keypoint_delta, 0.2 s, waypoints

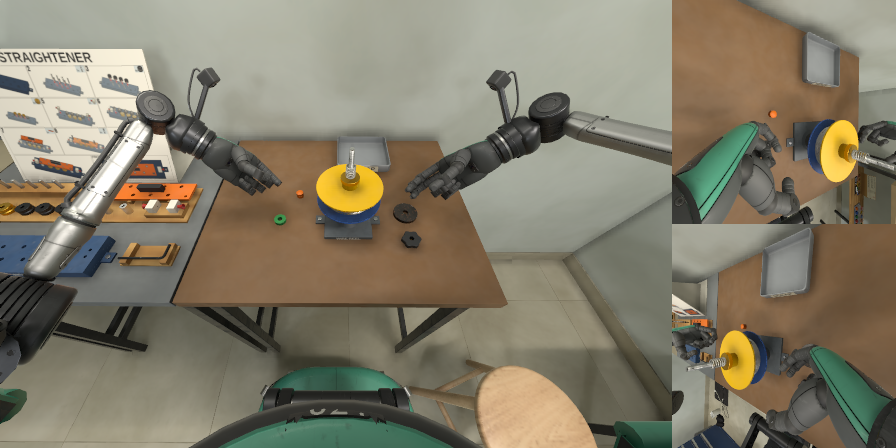R 172 323 327, -78 22 -59, -22 78 59, 59, tips 15 11 124, 23 85 125, 6 84 125, -10 41 66, -21 39 60. L -121 330 346, 81 28 -52, -12 -79 -60, 24, tips 16 -19 106, 16 -74 107, 7 -43 74, -10 -40 66, -21 -39 59. Base. Head 0 45. Camera 1267, 0 80 60, 100 0 0

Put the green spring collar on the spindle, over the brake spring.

R480485507560558467531522475t500503500i500498500m500499500r500500499l500500500 L517489512451550472465529477t500498500i500502499m500500500r500500499l500500500 B500500500 E500500
